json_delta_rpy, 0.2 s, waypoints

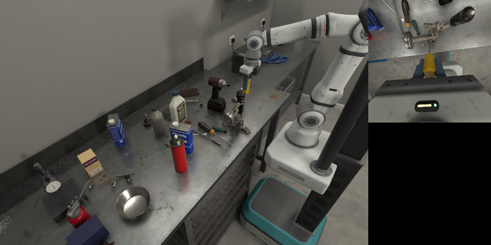R 348 111 315, 5 -1 -100, -4 -100 0, 25. Base. Camera -59 950 853, 56 -53 -64, -74 -67 -10

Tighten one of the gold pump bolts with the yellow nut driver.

{"arm": {"position": {"x": 1.2, "y": 0.6, "z": -0.8}, "rotation": {"roll": 0.0, "pitch": 0.1, "yaw": 0.0}, "grip": 0.14}}
